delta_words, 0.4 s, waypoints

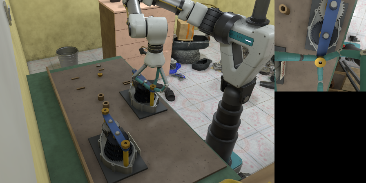R 75 592 833, 0 100 0, 99 0 16, 20, tips 0 -16 165, 14 8 166, -14 8 166. Base. Camera 1563, 1 57 82, 100 -1 0

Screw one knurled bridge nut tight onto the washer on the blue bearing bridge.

R right 1 up 2 cw 11 close 15t500523485i471484479m528482479
